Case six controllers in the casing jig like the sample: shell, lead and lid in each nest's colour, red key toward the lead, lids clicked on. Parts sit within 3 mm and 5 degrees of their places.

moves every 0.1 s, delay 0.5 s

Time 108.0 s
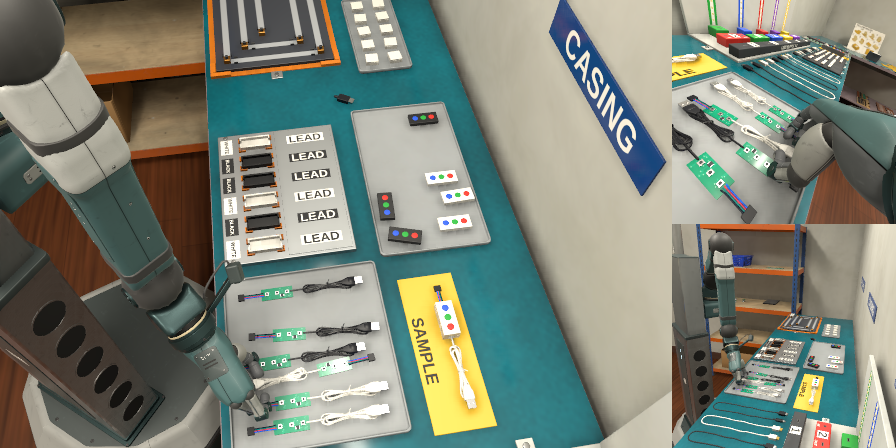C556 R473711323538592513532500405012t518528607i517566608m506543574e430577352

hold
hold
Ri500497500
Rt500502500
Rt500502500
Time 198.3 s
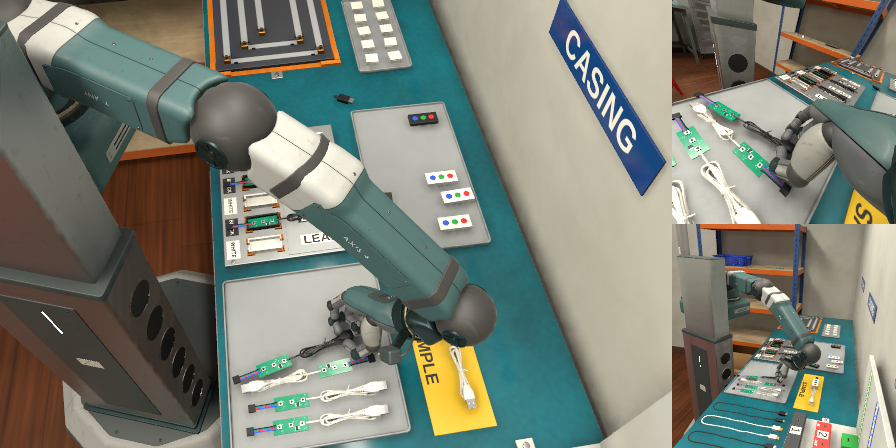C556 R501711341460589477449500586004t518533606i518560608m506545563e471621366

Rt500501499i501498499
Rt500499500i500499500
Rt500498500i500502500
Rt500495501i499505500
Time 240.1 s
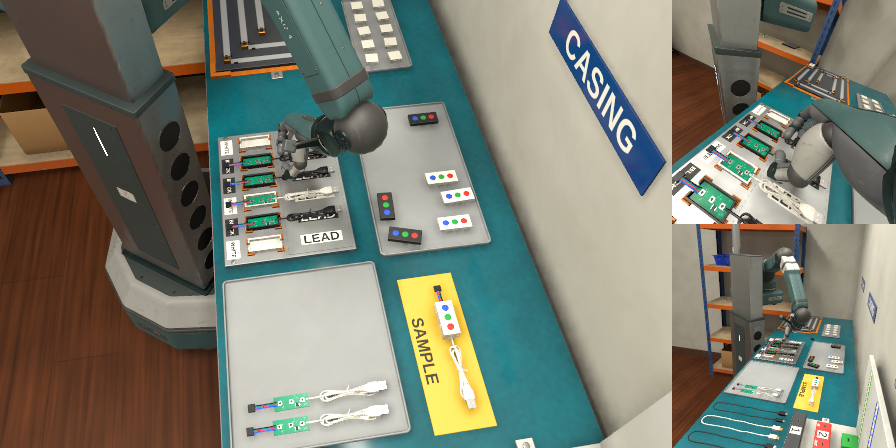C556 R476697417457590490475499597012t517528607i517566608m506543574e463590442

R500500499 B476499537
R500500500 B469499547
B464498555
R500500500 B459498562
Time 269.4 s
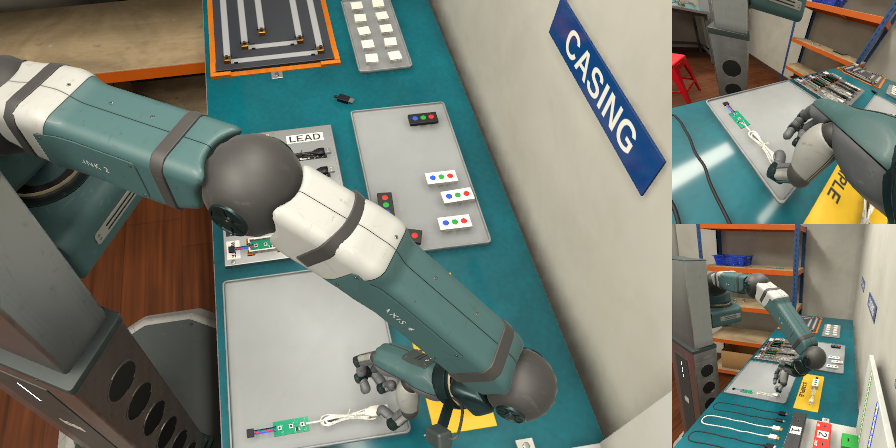C556 R511704314463590476444499583012t517528606i517566608m506544574e480614338

R499500503500500500500
R499500506499500500500
R499499507
R498499507499499500500t500501500
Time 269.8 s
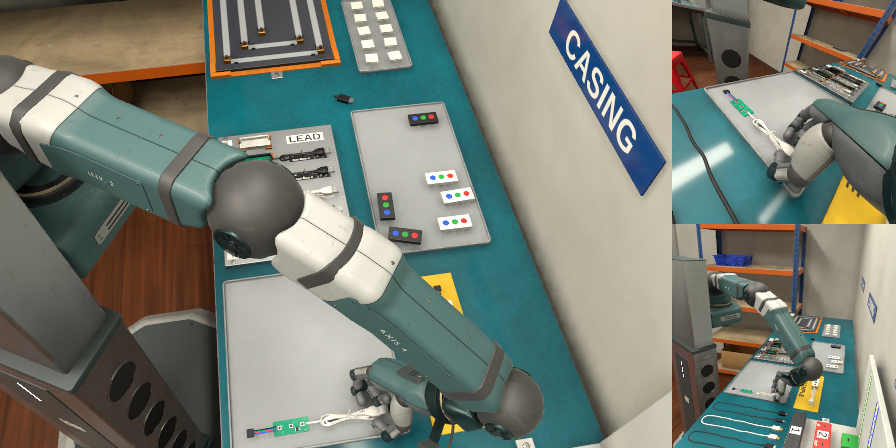C556 R510711313462589476445499584012t517528606i517566608m506544574e480621337

R498500507
R498499506
R499497502500500501500
R500495498
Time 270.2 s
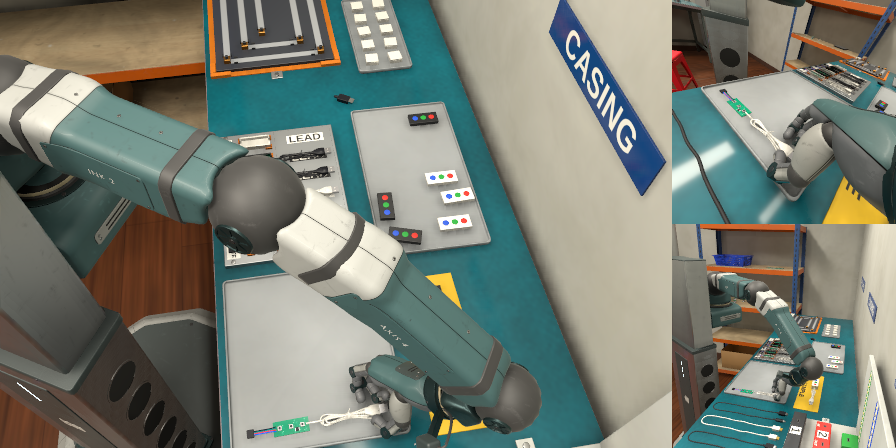C556 R510711315462589475445500584012t517528606i517566608m506544574e480618338

R501492497
R500488499
R499486500
R500487500
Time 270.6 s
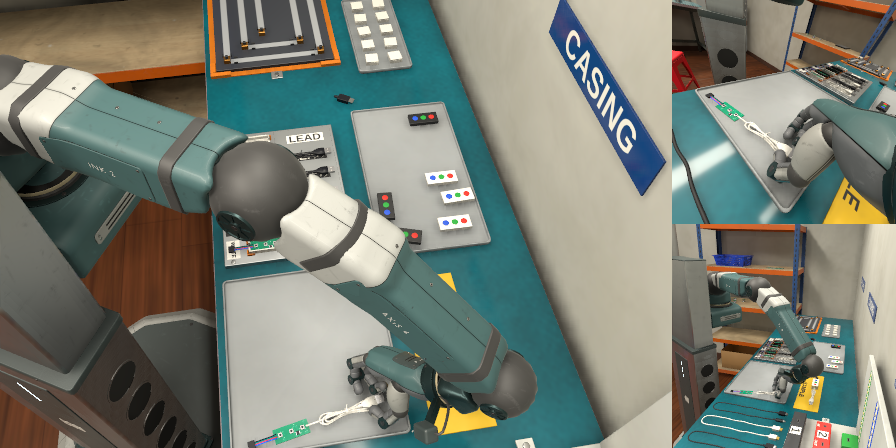C556 R509710317462589474445500583011t517528606i517566608m506544574e481616340

R500493500500500500500
hold
hold
hold
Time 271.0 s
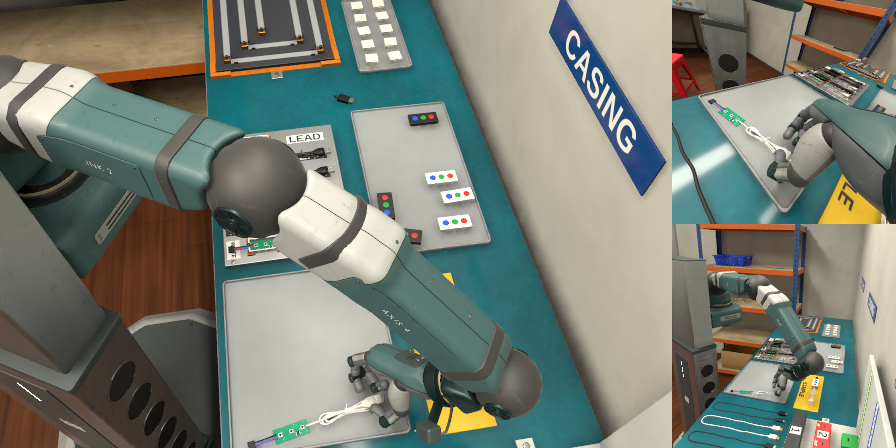C556 R509705317462589475445500583011t517528606i517566608m506544574e480612339

hold
hold
R500499500
hold
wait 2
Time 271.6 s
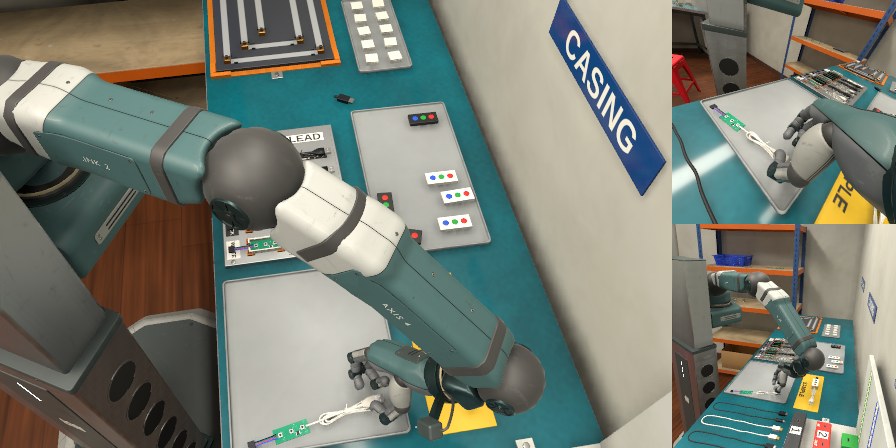C556 R509704317462589475445500583011t517528606i517566608m506544574e480611339

R499510499
R499519498500501500500
R499518498
R499513499
R500508500
R500505500
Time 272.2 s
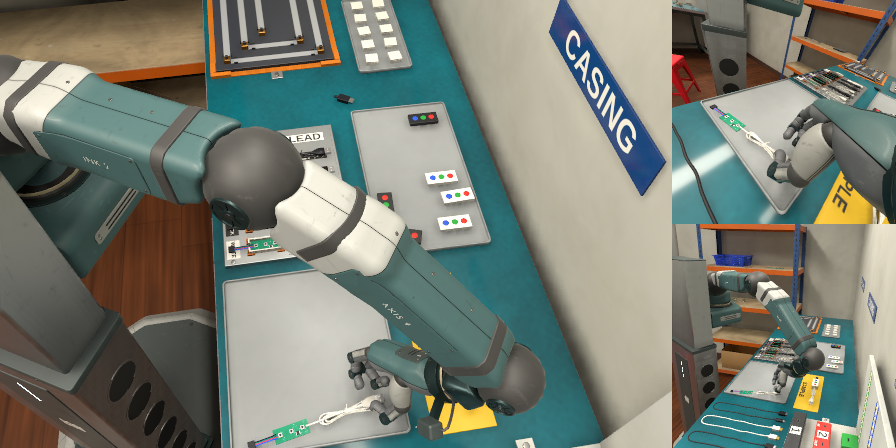C556 R509704317462589475445500583011t517528606i517566608m506544574e480612339

R500503500
hold
hold
Rt500504500i501495500
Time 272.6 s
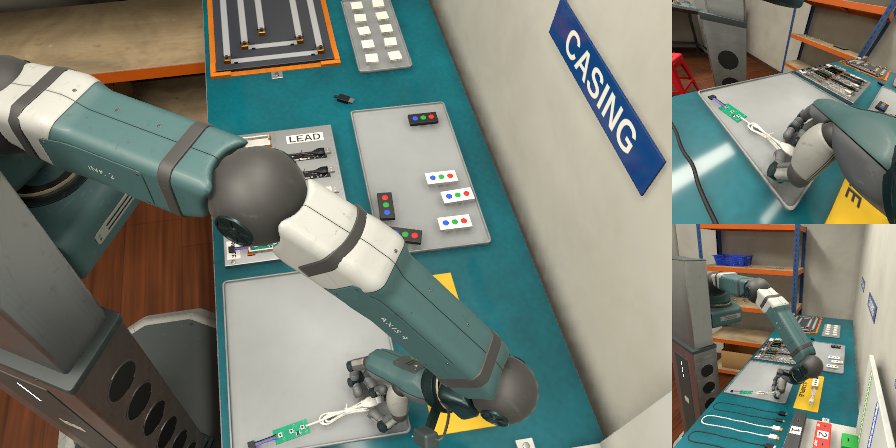C556 R509712316461589475445500584011t517528606i517566608m506544574e480618339

hold
hold
Rt500503500i500496500
hold
Rt499500500i500499500
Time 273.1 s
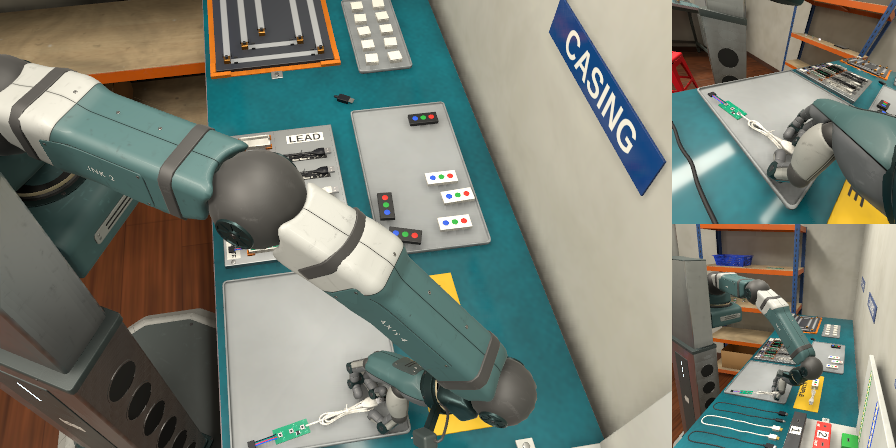C556 R509712316461589475445500584011t518529606i517565608m506544574e480618339

Rt500502498i501496498m500500499
Rt500506497i501492496m500500497
Rt501509496i502489495m500500497
Rm500500497
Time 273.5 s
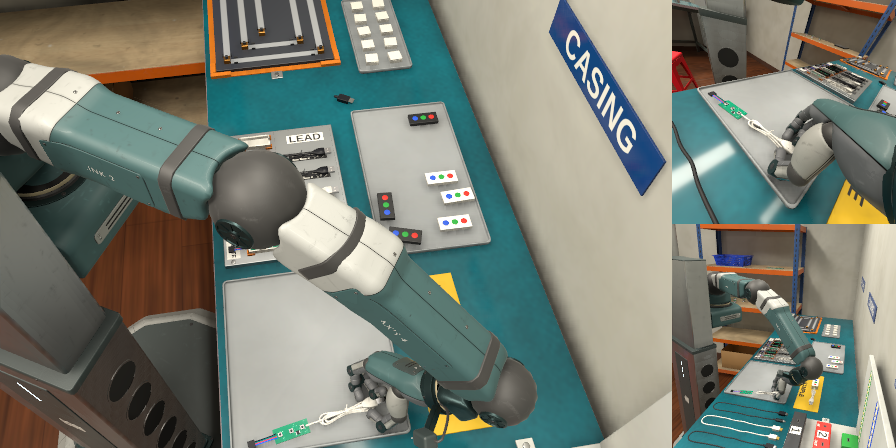C556 R509712316461589475445500584005t518532606i518561608m506544574e480618339

Rt501510496m500500497
Rm500500497
R500501500i501490495m500500497
Rm500500497
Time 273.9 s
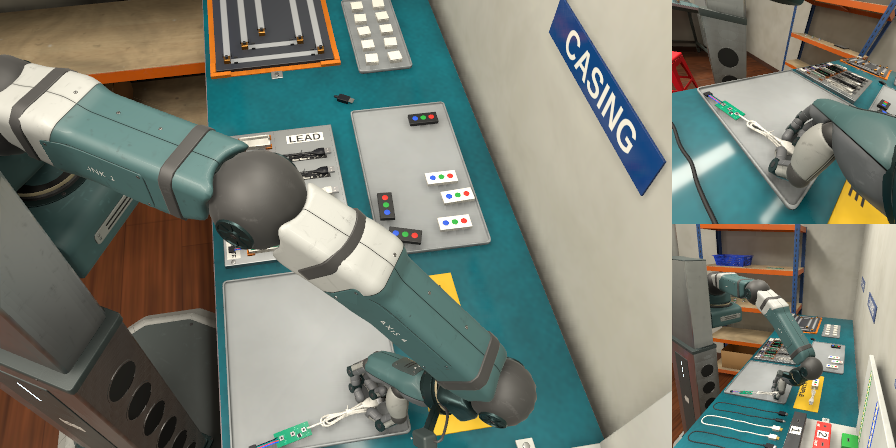C556 R509712316461589475445500584004t518533606i518560607m506544571e480618339

R500499500
R500497500t500509495m500500497
R500495501t500507496i502492496m500500497
R500492501t500502499i501496498
